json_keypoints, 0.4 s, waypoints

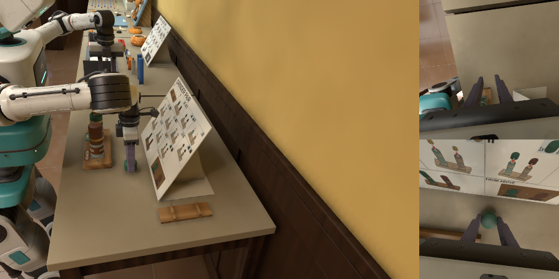R 393 -81 24, 0 0 -100, -1 -100 0, 45. L 340 299 183, 0 0 -100, 100 2 0, 34. Base. Camera 320 -1003 693, 31 80 -51, 95 -30 11
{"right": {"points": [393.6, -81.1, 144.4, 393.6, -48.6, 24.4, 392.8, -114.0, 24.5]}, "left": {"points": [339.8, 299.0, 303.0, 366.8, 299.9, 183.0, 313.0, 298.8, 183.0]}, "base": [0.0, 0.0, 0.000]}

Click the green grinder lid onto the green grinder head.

{"right": {"points": [370.4, -36.4, 207.1, 370.5, -8.2, 87.0, 369.9, -65.3, 87.2]}, "left": {"points": [339.7, 299.1, 303.0, 366.7, 300.1, 183.0, 312.8, 299.0, 182.9]}, "base": [-0.1, -0.1, 0.000]}
